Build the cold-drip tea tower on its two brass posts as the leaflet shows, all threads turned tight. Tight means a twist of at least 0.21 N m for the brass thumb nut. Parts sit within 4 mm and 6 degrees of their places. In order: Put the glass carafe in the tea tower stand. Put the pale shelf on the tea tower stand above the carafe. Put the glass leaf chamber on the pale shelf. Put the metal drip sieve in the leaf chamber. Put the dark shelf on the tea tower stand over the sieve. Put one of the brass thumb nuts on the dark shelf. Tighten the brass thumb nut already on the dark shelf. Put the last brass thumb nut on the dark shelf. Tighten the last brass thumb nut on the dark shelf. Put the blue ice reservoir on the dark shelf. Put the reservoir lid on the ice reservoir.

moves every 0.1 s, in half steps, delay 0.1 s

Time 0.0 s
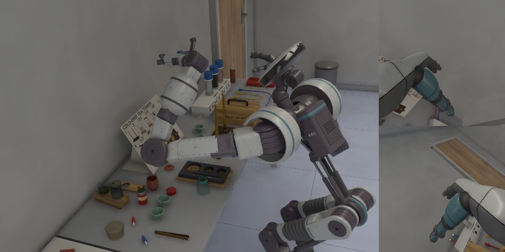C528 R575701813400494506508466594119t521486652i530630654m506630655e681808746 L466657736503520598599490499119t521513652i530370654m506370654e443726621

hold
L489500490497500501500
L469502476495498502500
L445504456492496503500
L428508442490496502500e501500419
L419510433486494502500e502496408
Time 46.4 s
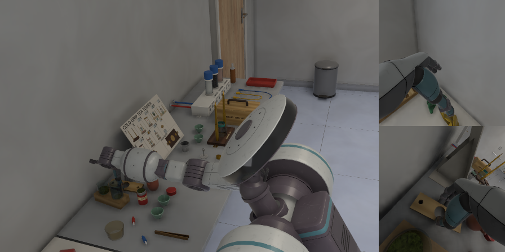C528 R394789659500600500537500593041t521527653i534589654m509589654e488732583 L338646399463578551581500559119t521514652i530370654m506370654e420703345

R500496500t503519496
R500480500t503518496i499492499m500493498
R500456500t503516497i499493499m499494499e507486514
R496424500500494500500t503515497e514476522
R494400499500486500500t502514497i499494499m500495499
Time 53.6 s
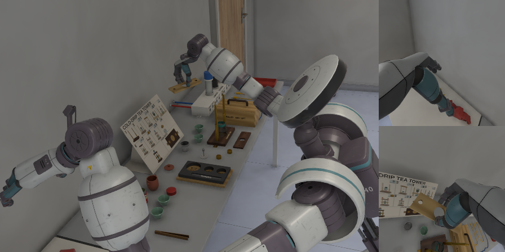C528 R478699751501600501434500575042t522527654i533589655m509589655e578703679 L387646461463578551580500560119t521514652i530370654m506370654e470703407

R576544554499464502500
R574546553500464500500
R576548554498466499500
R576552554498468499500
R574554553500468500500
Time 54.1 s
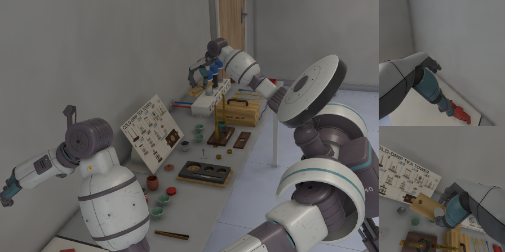C528 R497711765500600500414500551042t522527653i533589655m509589655e592706682 L387646460463578551580500560119t521514652i530370654m506370654e470703407

R563550545500472500500
R548538534500480500500
R526522519500488500500
R510510507
hold
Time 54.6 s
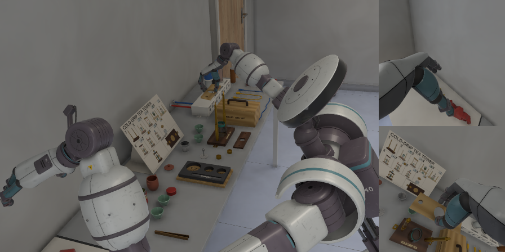C528 R508720772500600500407500536042t522527653i533589655m509589655e596706682 L387646460463578551580500560119t521514652i530370654m506370654e470703407

hold
hold
hold
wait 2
R520502490497500492500
R542508482493498486500
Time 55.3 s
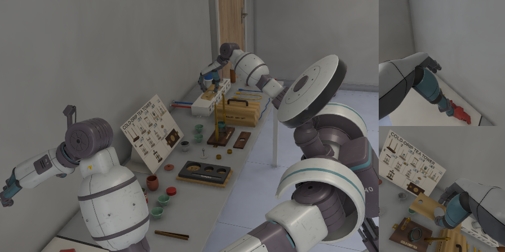C528 R509720771502600500407502536042t522527653i533589655m509589655e597706683 L387646460463578551580500560119t521514652i530370654m506370654e470703407

R552514478494498484500
R547520480493500486500e539500503
R528528487495500491500
R511532496
R500532500
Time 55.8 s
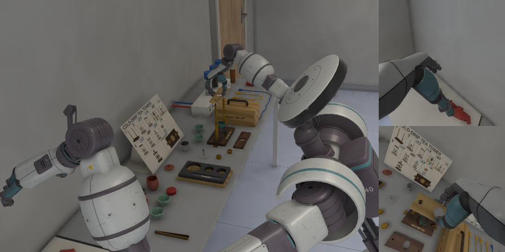C528 R519726767511599496407512535042t522527653i533589655m509589655e605707683 L388646460463578551580500560119t521514652i530370654m506370654e470703407

R497522501
R500516500
R501512498
hold
R500502500
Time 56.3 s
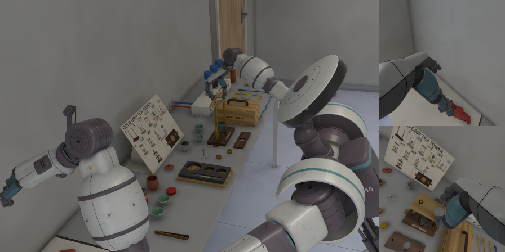C528 R518730767511599496407512535042t522527653i533589655m509589655e606709683 L387646460463578551580500560119t521514652i530370654m506370654e470703407

hold
hold
R500514500
R500530500
R500544500
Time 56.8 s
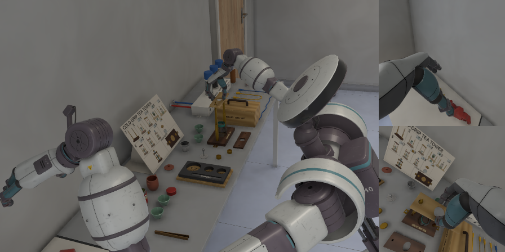C528 R518733767511599496407512535042t522527653i533589655m509589655e606710682 L387646460463578551580500560119t521514652i530370654m506370654e470703407

R500550500t500512497i500495499
R501552498
R501552498
R501552498t501514497i499494499m500494498
R500552500t501516497i499492499m500493498
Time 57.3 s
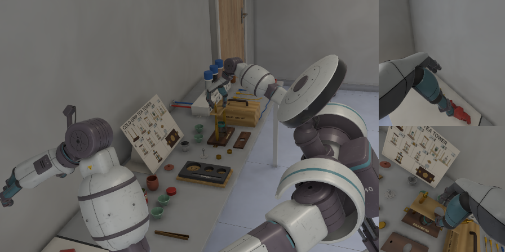C528 R518746767511599496407512536042t522527653i533590655m509589655e609715681 L387646460463578551580500560119t521514652i530370654m506370654e470703407

R500552500
R500550500t501517497
R502538501t501516497
R500528500
R501520498t501514497i500493499
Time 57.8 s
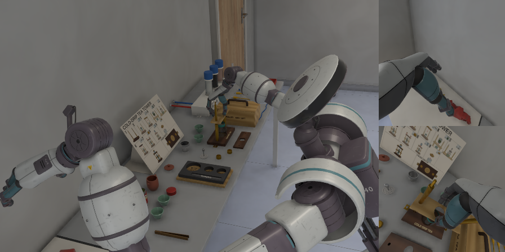C528 R518757768511599496407512536041t522527653i533589655m509589655e609719680 L387646460463578551580500560119t521514652i530370654m506370654e470703407

R501518498t501513497i500494499m500494498
Rt501512498
R500504500
Rm499495499
hold
Rt500509498i499496499m500496499
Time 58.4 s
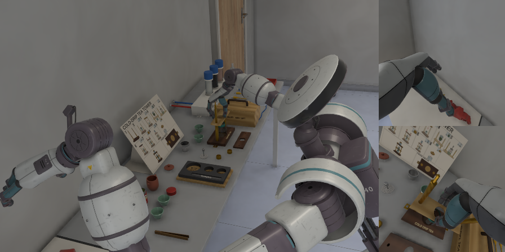C528 R518759767511599496407512536042t522527653i534589655m509589655e610720680 L387646460463578551580500560119t521514652i530370654m506370654e470703407

Rt500503500i500499500m500499500
R500498500t500499500i500501500m501500500
Rm500501500
R500494500t500498500i500501500
R498474499i500501500m500501500
R493448501t500496500i500503500m500503500
R468434507t500494500i500506500m500507500
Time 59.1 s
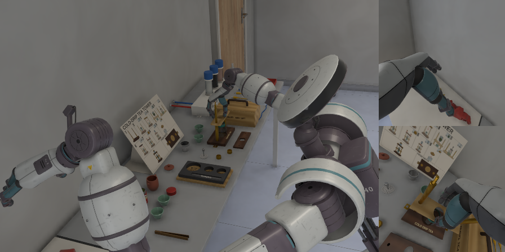C528 R518755768511599496407512535045t522525654i534591655m509591655e609719680 L387646461463578551580500560119t521514652i530370654m506370654e470703407

R439436513t500491500i500508500m500509500
R411440511499500502500t499490500i500510500m500511500
R401442508501502503500t499492500i500508500
R399442499501508503500
R400442488498512504500
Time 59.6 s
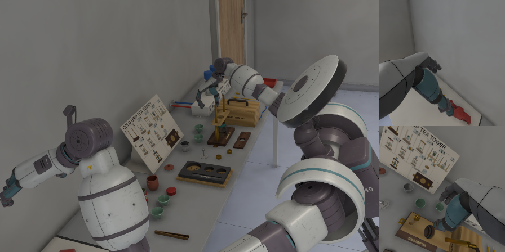C528 R500740770510599495407511536069t521513654i534603655m509603655e584709680 L387646461463578551580500560119t521514652i530370654m506370654e470703407

R402444473496518505500
R404448459495522506500
R411456445494526508500e474504490
R419460433493530510500e489518495
R432468424490534511500
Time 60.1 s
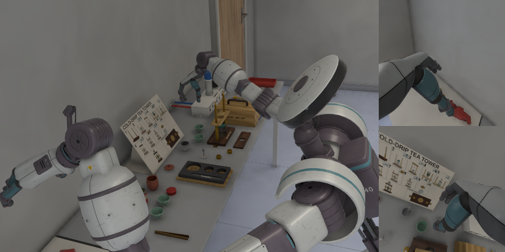C528 R476727760503599489415509552071t521512654i534604655m509604655e572705677 L387646460463578551580500560119t521514652i530370654m506370654e470703407

R442474417490536511500
R453480413490536511500
R458484411490536513500
R465488410491536514500
R470492408491536514500
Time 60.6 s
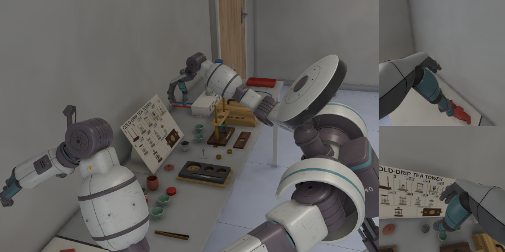C528 R462721738488598482435506576071t521512654i534604655m509604655e575717675 L387646460463578551580500560119t521514652i530370654m506370654e470703407

R471496407491536514500
R470500404491534514500e502540487
R463504401494534513500e492538483
R458510398494536513500e480540477
R453516398494536513500
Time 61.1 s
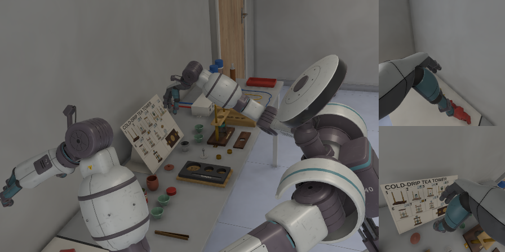C528 R453720714471594484461504592071t521512654i534604655m509604655e575728671 L387646460463578551580500560119t521514652i530370654m506370654e470703407

R451522397496534514500
R447526397498532513500
R443530400498532513500
R441532401499530511500e439536451
R440536403500528509500e438532449
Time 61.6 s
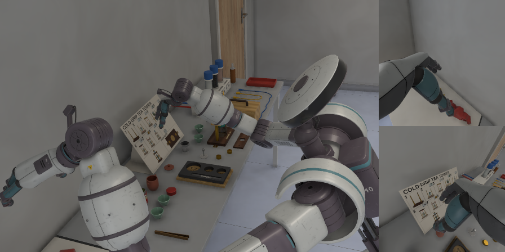C528 R440726689456590493490503599071t521512654i534604655m509604655e563740660 L387646460463578551580500560119t521514652i530370654m506370654e470703407

R438538406502528510500e435530445
R439542409502526510500e434532438
R436546410502526510500e434530433
R436546412502524510500e433524431
R436548412503524508500e434522429
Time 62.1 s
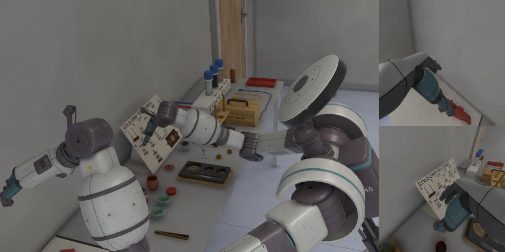C528 R424736666448585506514502599071t521512654i534604655m509604655e546747644 L387646460463578551580500560119t521514652i530370654m506370654e470703407

R435548414503522508500e434518424
R434550416503522508500e435514423
R433550417503522508500e437508419
R432554419504520506500e437504417
R431554421504518506500e438498415
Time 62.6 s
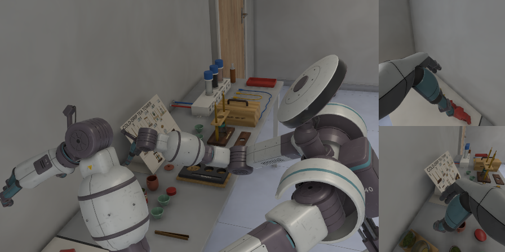C528 R407748645445581519533501594071t521512654i534604655m509604655e530750624 L387646460463578551580500560119t521514652i530370654m506370654e470703407

R434554424504518506500e441494414
R438550431504518506500e445490416
R452538446504514506500e457488436
R470526466503508504500
R485510484
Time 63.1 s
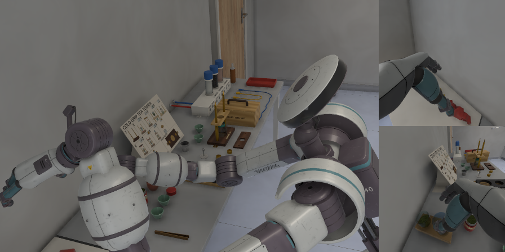C528 R392760628444578529547500588071t521512654i534604655m509604655e518748606 L387646460463578551580500560119t521514652i530370654m506370654e470703407

hold
hold
hold
hold
R484514510500502500500
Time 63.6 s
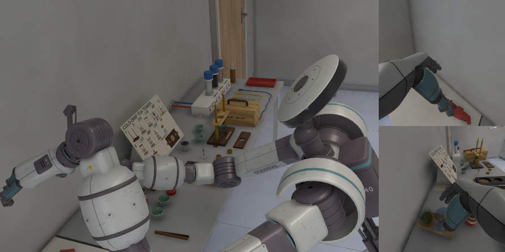C528 R391761627444578530547500588071t521512654i534604655m509604655e517748606 L387646460463578551580500560119t521514652i530370654m506370654e470703407

R466528521500504500500
R445542532500506500500
R437550534500506500500
R443546531
R457538521500502500500e464446474
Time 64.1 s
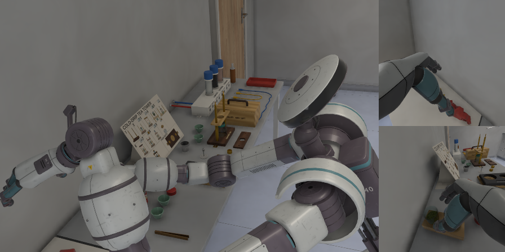C528 R380770634446578532550500586071t521512654i534604655m509604655e508737597 L387646460463578551580500560119t521514652i530370654m506370654e470703407

R468530516e470448484
R474526517499500502500e474450485
R484516510e484468488
Re493490497
hold
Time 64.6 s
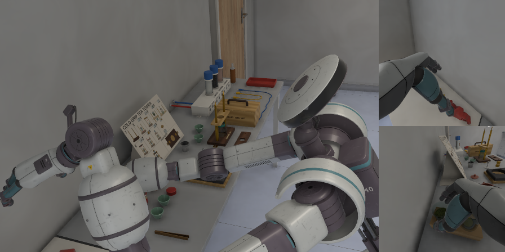C528 R373776638446578532551500586071t521512654i534604655m509604655e503728594 L387646460463578551580500560119t521514652i530370654m506370654e470703407

hold
Rt500504500m500498500
Rt500507500i500496500m500495500
Rm500495500
Rm500494500
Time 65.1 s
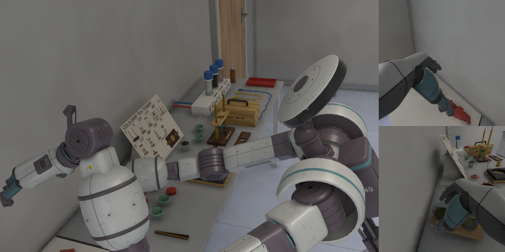C528 R373776637446578532551500586065t521517654i534602655m509601655e503728594 L387646460463578551580500560119t521514652i530370654m506370654e470703407

Rt500503500i500495500m500494500
Rt500503500m500494500
Rt500498500i500495500m500494500
Ri500494500m500494500
Ri500494500m500498500
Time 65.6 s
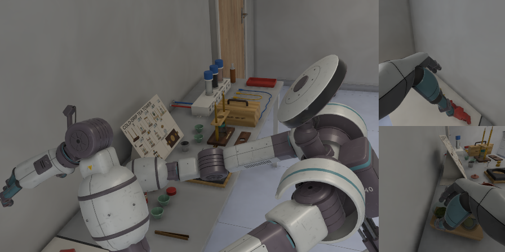C528 R373776637446578532551500586055t521519654i534596655m509593655e503728594 L387646460463578551580500560119t521514652i530370654m506370654e470703407

Ri500493500
Ri500493500m500501500
Ri500493500
Rt501506499i500497499m500497499
Rt501513498i499495498m499494498
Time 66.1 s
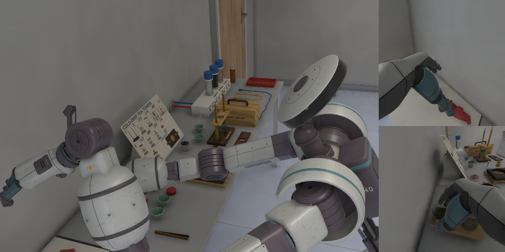C528 R373776638446578532551500586053t521516654i534587656m509592655e503728594 L387646460463578551580500560119t521514652i530370654m506370654e470703407

Rt501520497i499493497m499491497
Rt501519498i499490498m499492498
Rt501519498i499489498m500491498
hold
R500494500e498494508
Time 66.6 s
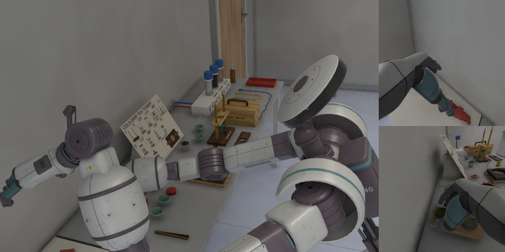C528 R373776637446578532551500586049t521519653i534588655m509589654e503728594 L387646460463578551580500560119t521514652i530370654m506370654e470703407

R500482500t502519497e499488515
R499466502e500486520
R500452500
R502444501
R504434511500498500500
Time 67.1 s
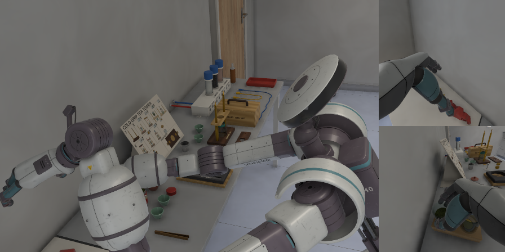C528 R373769638446578532551500586048t521519653i534588655m509589654e503725598 L387646460463578551580500560119t521514652i530370654m506370654e470703407

R506428525
R511418538500496500500
R515408547500492500500
R525404554500492500500e525486574
R532406555500492500500e527484575
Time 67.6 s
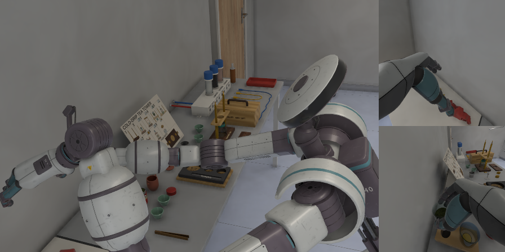C528 R376749646444578530547500588048t521519653i534588655m509589654e507723612 L387646460463578551580499560119t521514652i530370654m506370654e470703407

R536410555500492500500
R543414554500492500500
R549416554500490500500
R558420554500490500500
R566428553500492500500e551496575
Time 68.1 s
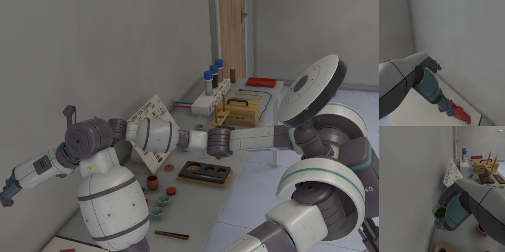C528 R386726659442578525540500591048t521519653i534588655m509589654e517721630 L387646460463578551580499560119t521514652i530370654m506370654e470703407

R571434551500492500500e553496574
R578440550501492498500e561498573
R583446548499492497500
R589452546498492499500
R594458545498492499500
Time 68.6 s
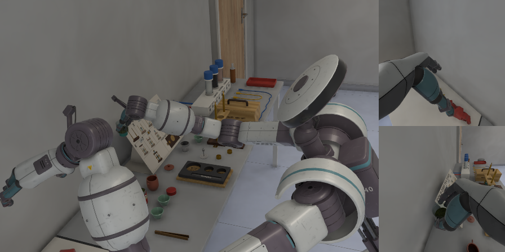C528 R406710672441578521534500594048t521519653i534588655m509589654e532721648 L387646460463578551580500560119t521514652i530370654m506370654e470703407

R596466541500492500500e580510565
R593472537500492500500e578506559
R573482528500494500500
R551490518498496499500
R523498507
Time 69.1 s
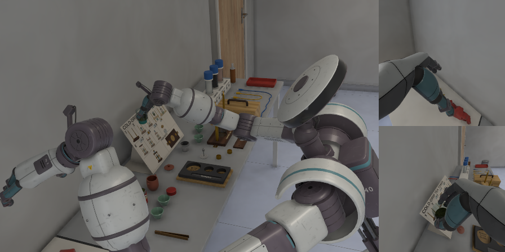C528 R428703681439577518528500596048t521519653i534588655m509589654e549724660 L388646461463578551580500559119t521514652i530370654m506370654e470703407

R505500503
Rt503519498
hold
B500500499
B504498492
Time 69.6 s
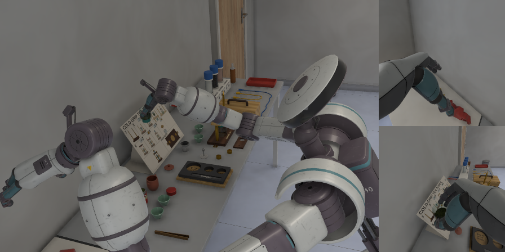C528 R429703681439578517527500596049t521519653i534588655m509589654e550724661 L387646460463578551580500560119t521514652i530370654m506370654e470703407

B510494477
B517488460
B524484445
B529480435
B531478428
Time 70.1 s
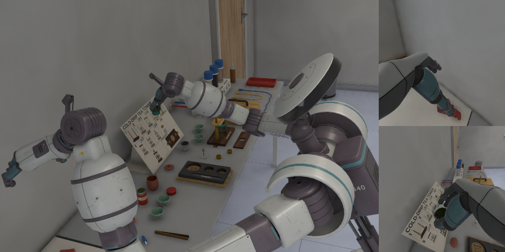C528 R446702709442578525539500592049t521519654i534588655m509589654e566724677 L378646494469577555587499549119t521514652i530370654m506370654e451703437

B532477426
B531478428
B528481435
B523484445
B517488459
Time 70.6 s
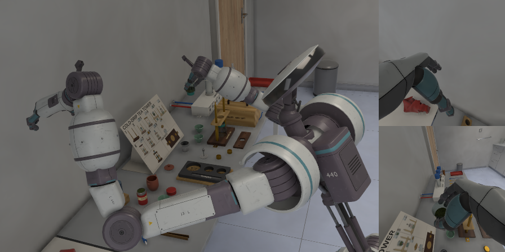C528 R491703760449578537560501580049t521519654i534588655m509589654e599724698 L372646570484578560596500527119t521514652i530370654m506370654e429703493

B511493475
hold
hold
hold
hold
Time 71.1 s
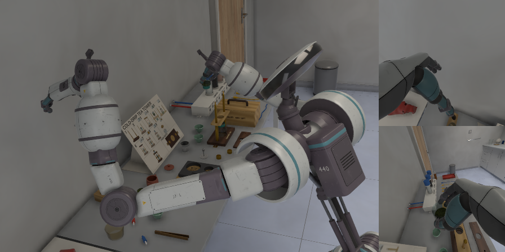C528 R504703770452578540565501576049t521519654i534588655m509589654e605724701 L374646586487578561598500521119t521514652i530370654m506370654e427703503

hold
hold
hold
hold
hold
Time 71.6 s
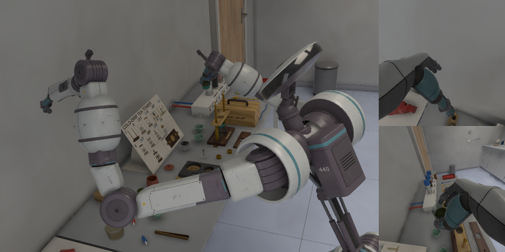C528 R504703770452578541565501576049t521519654i534588655m509589654e605724701 L374646587487578562598500521119t521514652i530370654m506370654e427703503

hold
R522516500500494500500
R544532496500486500500
R571548490500482500500
R583554479500482500500e621536487
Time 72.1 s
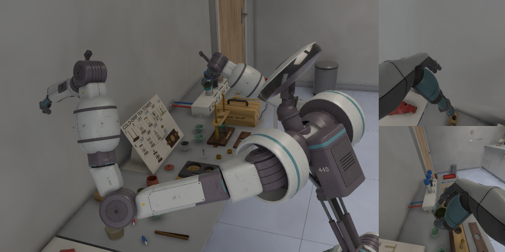C528 R509707769450578538560500580049t522519654i534588655m509589654e616729700 L373647587488578562598499521119t521514652i530370654m506370654e427703503

R590560474500482500500e633532481
R584560471500484500500e628526477
R576570470498488499500e620524471
R567576470498490499500e613518467
R557586474500492500500e599516465
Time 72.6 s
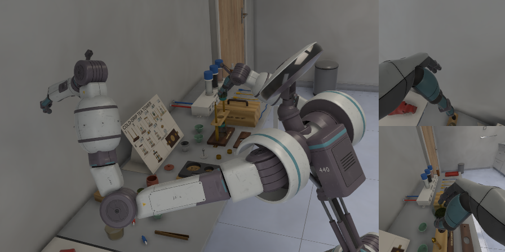C528 R530723762445578531550500587049t522519654i534588655m509589654e648735694 L374646587487578562598500521119t521514652i530370654m506370654e427703503

R545588475e582516466
R530576479498498499500
R518556486498498499500
R505532494
Rt501519497i498490498
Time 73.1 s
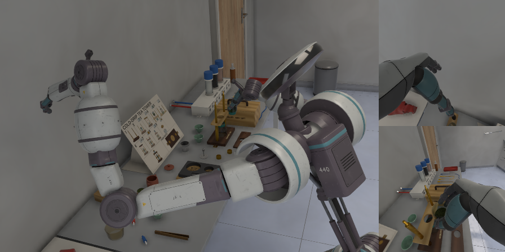C528 R539741757444578529546500589049t522519654i534588655m509589654e661739688 L374646587487578562598500521119t521514652i530370654m506370654e427703503

R500498500
hold
hold
hold
R482502509
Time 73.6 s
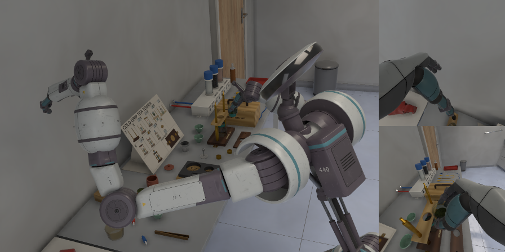C528 R539742757444578529547500589049t521519653i533588655m509589654e661739688 L374646587487578562598500521119t521514652i530370654m506370654e427703503

R464504520
R447506532
R443506537e436512514
R442506534e436508514
R448506531e442508510
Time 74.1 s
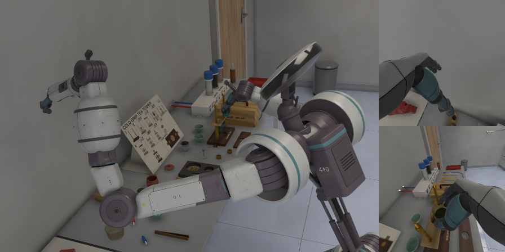C528 R527743765445578529546500589049t521519653i533588655m509589654e647742690 L373646587487578562598500521119t521514652i530370654m506370654e427703503

R466516519e463510503
R484524510e488510497
R496530503
R500532500
R501530498
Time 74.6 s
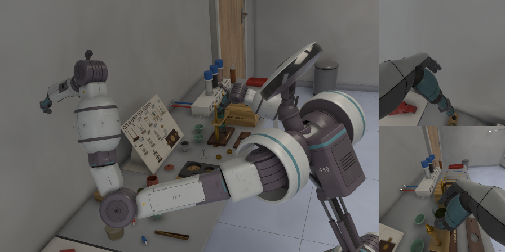C528 R522749767445578529546500589049t521519653i533588655m509589654e642745690 L374646587487578562598500521119t521514652i530370654m506370654e427703503

R501524498
R500512500
R500504500
hold
hold
Rt500509499i500495499m500496499
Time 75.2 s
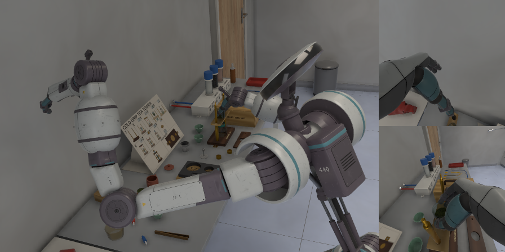C528 R522752767444578529547500589049t521519653i533588655m509589654e643746689 L374646587487578562598500521119t521514652i530370654m506370654e427703503

Rt499500500i500499500m500499500
Rt500499500i500501500m500501500
hold
Rt500499500i500501500m500501500
Ri500501500m500501500
Rt500495500i499505500m500505500
Rt500494500i499513500m500512500
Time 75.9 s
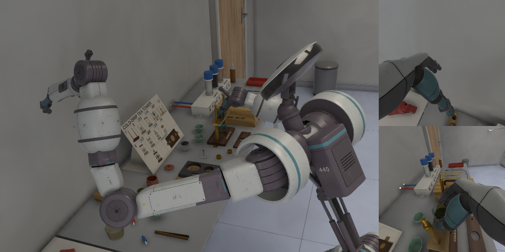C528 R522752767445578529547500589054t521517654i534591655m509591655e643746689 L374646587487578562598500521119t521514652i530370654m506370654e427703503

Rt500495500i500511500m500510500
Rt500499500i500506500m500506500
Rt500502500m500501500
Rt500503500
R509494495
R526482488
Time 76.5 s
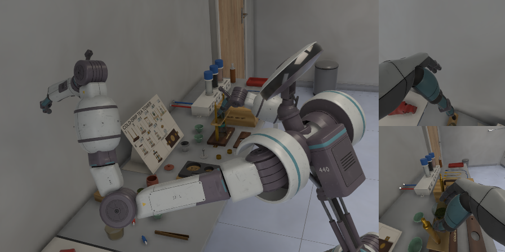C528 R522752767445578529546500589067t521514654i533601655m509602655e643746689 L374646587487578562598500521119t521514652i530370654m506370654e427703503

R543470479e547480500
R556460471e558474499
R558460470e561472498
R553462472e556472498
R539474479
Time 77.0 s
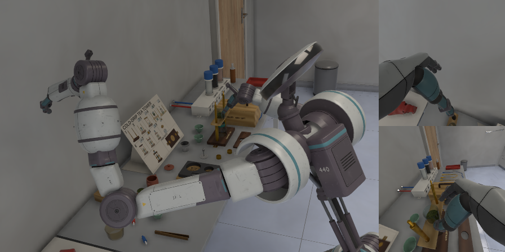C528 R534744761444578530547500588066t521515654i533601655m509602655e657740688 L374646587487578562598500521119t521514652i530370654m506370654e427703503

R519486489
hold
hold
hold
Rt500499500i500501500m500499499
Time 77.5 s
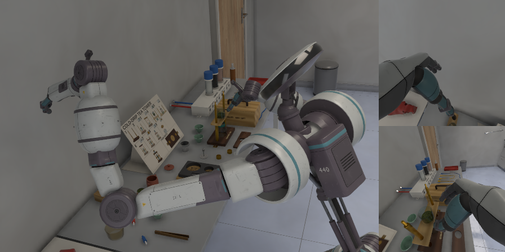C528 R537741759444578529547500589066t521515654i533601655m509602655e659739688 L373646587487578562598500521119t521514652i530370654m506370654e427703503

Rt500493501i498508501m499486494
Rt500483501i494517501m498464475
Rt500478500i491523499m499457454
Rt500480498i493515498m500469451
Rt500487497i494511497m501487468
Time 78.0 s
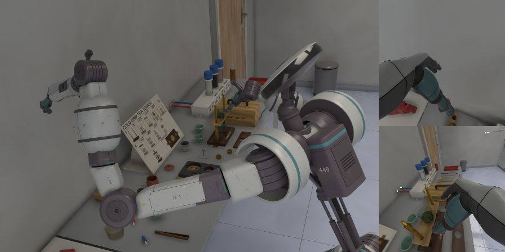C528 R537741759444578529547500589075t521496654i526622655m507560620e659739688 L374646587487578562598500521119t521514652i530370654m506370654e427703503

hold
Rm500499493
Rm500500494
R500500496500498500500t500507501i499498500
R501504479501492503500t500511502i499495502
